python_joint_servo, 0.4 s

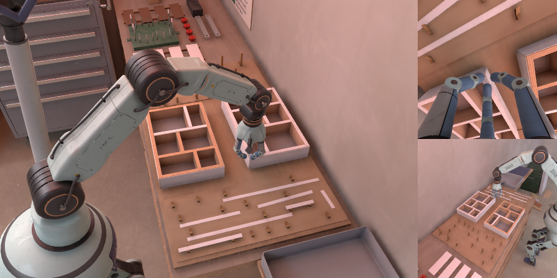R joints -14 36 83 -2 53 -111, 544 136 97, 0 0 -100, -59 81 0, 14, tips 0 -15 147, 13 7 147, -13 7 147. Torso joints 274. Base. Camera 197 -683 1079, 17 67 -72, 97 -25 0
arm.servo_j([-0.240, 0.628, 1.446, -0.038, 0.933, -1.937])
arm.gripper.move(0.014)
arm.move_thumb(0.000, -0.015, 0.147)
arm.move_index(0.013, 0.007, 0.147)
arm.move_middle(-0.013, 0.007, 0.147)
torso.move(0.274)
base.move(0.000, 0.000, 0.000)

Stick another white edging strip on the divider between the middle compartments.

arm.servo_j([-0.086, 0.730, 1.259, 0.003, 1.021, -1.820])
arm.move_middle(-0.013, 0.008, 0.146)
